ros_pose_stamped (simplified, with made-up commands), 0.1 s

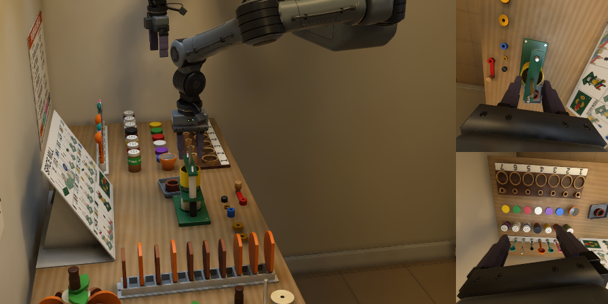R 361 -535 344, 0 0 -100, 0 100 0, 94. L 455 1 186, 0 0 -100, 97 -24 0, 42. Base. Camera 1014 1463 868, -38 -83 -40, -91 41 1
right_pose: {position: {x: 0.3607, y: -0.5345, z: 0.3442}, orientation: {x: 0.000, y: -1.000, z: 0.000, w: 0.000}}
right_gripper: {position: 0.0940}
left_pose: {position: {x: 0.4553, y: 0.0009, z: 0.1857}, orientation: {x: 0.786, y: 0.618, z: 0.000, w: 0.001}}
left_gripper: {position: 0.0425}
base: {forward: 0.0000, left: 0.0000, turn_left: 0.000}

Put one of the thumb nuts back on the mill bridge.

right_pose: {position: {x: 0.3609, y: -0.5343, z: 0.3442}, orientation: {x: 0.000, y: -1.000, z: 0.000, w: 0.000}}
left_pose: {position: {x: 0.4539, y: 0.0036, z: 0.2297}, orientation: {x: 0.773, y: 0.635, z: 0.000, w: 0.001}}
base: {forward: 0.0000, left: 0.0001, turn_left: 0.000}
